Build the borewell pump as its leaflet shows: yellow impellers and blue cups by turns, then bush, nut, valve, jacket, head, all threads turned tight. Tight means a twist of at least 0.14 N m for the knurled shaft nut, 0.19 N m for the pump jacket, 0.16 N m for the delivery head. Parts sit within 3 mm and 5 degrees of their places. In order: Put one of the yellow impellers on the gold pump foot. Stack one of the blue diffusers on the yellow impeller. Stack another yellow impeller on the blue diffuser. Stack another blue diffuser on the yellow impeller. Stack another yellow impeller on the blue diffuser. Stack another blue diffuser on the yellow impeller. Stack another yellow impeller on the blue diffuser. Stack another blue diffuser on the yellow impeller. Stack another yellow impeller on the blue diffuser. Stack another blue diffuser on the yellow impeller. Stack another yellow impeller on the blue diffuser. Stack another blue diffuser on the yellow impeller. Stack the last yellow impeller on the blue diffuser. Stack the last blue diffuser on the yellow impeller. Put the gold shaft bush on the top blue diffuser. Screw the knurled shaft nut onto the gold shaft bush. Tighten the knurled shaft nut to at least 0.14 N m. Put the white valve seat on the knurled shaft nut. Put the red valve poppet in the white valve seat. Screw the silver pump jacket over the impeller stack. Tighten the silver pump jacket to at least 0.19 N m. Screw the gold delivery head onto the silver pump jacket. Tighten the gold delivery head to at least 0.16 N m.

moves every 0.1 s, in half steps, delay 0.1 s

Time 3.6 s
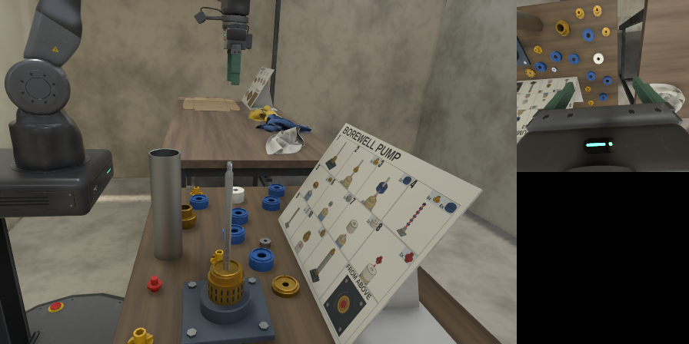C520 R485522480500600500483500599110e406422456

R499538498e499540498
R499536498e499540498
R497538499e499540498
R497536499e497540499
R499526498e496538498
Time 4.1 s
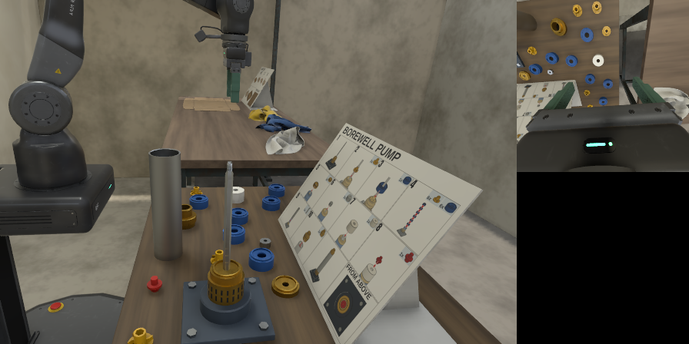C520 R485532480500600500483500599110e406433456

R499510498e496522498
hold
hold
hold
hold
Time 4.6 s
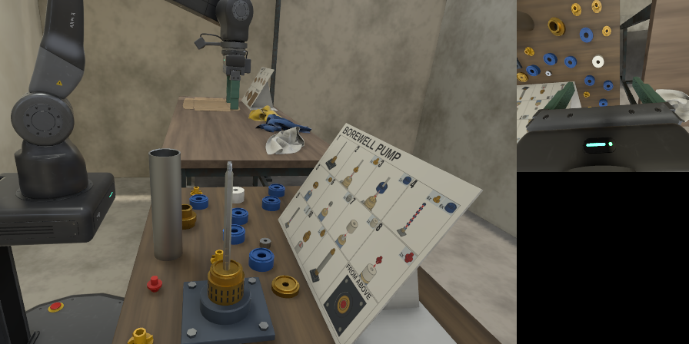C520 R485536480500600500483500599110e405438456

R500488481501500502466
R503476458499498503500
R503476432499498506500
R505484412497498511500
R506490400498498513500
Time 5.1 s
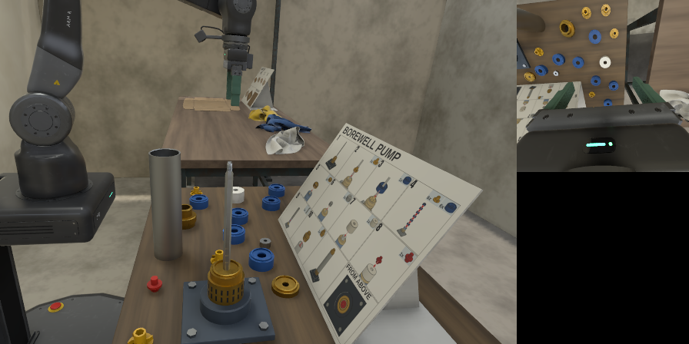C520 R486532470497600500482500598100e404437453

R506492395496496512500
R505494394496496512500
R506494395497496514500
R506496395495496515500
R506496395495496515500
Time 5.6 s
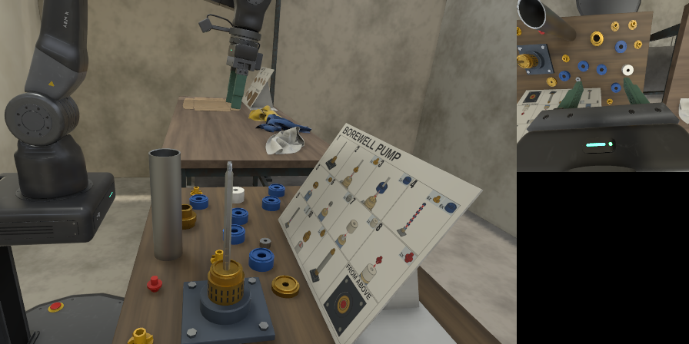C520 R488530441484599497479499598076e410438447

R505496394495496515500
R505494394495494515500
R506496395495494515500
R506496395495496515500
R506496395495496515500
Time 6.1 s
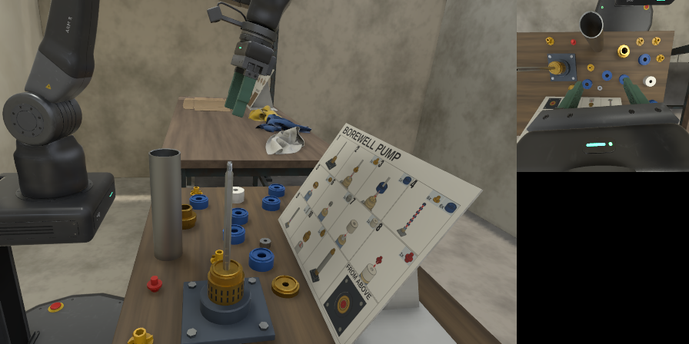C520 R490529413471595493474499597076e422442440

R504496396494496513500
R504496396494496513500
R504498396494496513500
R506500395496496512500
R506500400496496512500
